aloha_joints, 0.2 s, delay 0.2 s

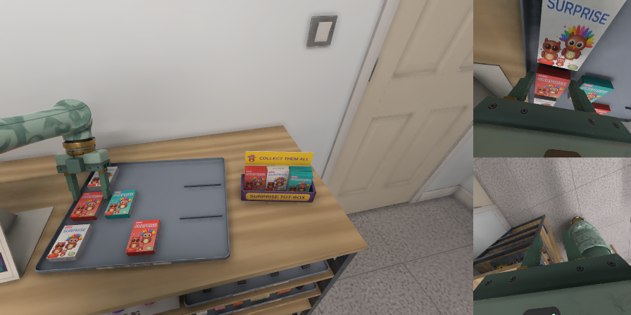R joints 84 65 -79 107 -132 109 70, 461 -340 97, 1 0 -100, -89 -45 0, 39. L joints 77 74 -86 69 139 -118 60, 371 549 28, -38 -19 -91, 45 -89 0, 68. Torso joints 313. Base. Head 22 41. Camera 154 32 507, 70 28 -66, 37 -93 0
[1.345, 1.291, -1.504, 1.201, 2.433, -2.065, 1.049, 0.62, 1.462, 1.128, -1.374, 1.873, -2.301, 1.910, 1.226, 0.35, 0.313, 0.000, 0.000, 0.000, 0.384, 0.716]

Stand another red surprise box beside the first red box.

[1.328, 1.283, -1.502, 1.192, 2.418, -2.037, 1.028, 0.62, 1.462, 1.127, -1.375, 1.873, -2.301, 1.910, 1.226, 0.35, 0.313, 0.000, 0.000, 0.000, 0.384, 0.716]
